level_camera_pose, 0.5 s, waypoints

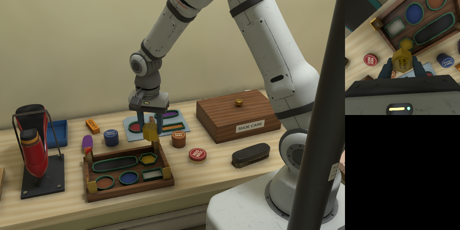R -81 638 920, 1 100 0, -97 1 23, 44. Base. Camera 769, -1 54 84, 100 2 0
R480660480501600500403501523044 B500500500

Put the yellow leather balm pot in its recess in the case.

R475675479500600500403500526041
